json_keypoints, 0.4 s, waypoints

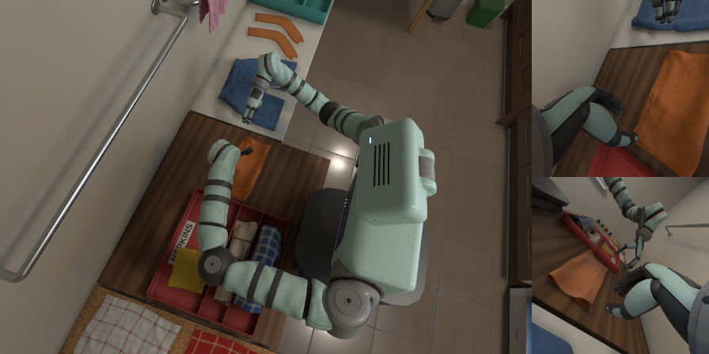R 486 -300 91, 9 39 -92, 14 91 40, 23, tips 13 22 104, 17 57 105, 3 57 106. L 505 -79 95, -25 11 -96, -84 48 27, 43, tips 12 -11 104, 18 -67 105, 3 -68 105. Base. Camera 315 278 1024, 4 -38 -92, -95 -31 8
{"right": {"points": [476.1, -346.5, 201.6, 483.5, -319.4, 83.0, 489.3, -280.7, 99.9], "thumb": [12.8, 21.6, 104.3], "index": [17.4, 56.7, 105.4], "middle": [3.5, 57.0, 105.5]}, "left": {"points": [535.9, -92.5, 210.2, 478.9, -64.3, 103.6, 531.9, -94.5, 86.1], "thumb": [12.4, -11.4, 104.2], "index": [17.8, -67.5, 105.4], "middle": [3.3, -67.5, 105.5]}, "base": [0.0, 0.0, 0.000]}

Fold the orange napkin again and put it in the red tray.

{"right": {"points": [476.3, -346.4, 201.5, 483.6, -319.4, 82.9, 489.5, -280.6, 99.8], "thumb": [12.7, 21.5, 104.3], "index": [17.8, 57.5, 105.2], "middle": [3.0, 56.9, 105.0]}, "left": {"points": [485.2, -122.1, 213.3, 457.5, -82.9, 98.8, 492.3, -135.5, 90.0], "thumb": [12.5, -11.5, 104.2], "index": [17.7, -66.9, 105.4], "middle": [3.4, -68.1, 105.4]}, "base": [0.2, 0.0, 0.000]}
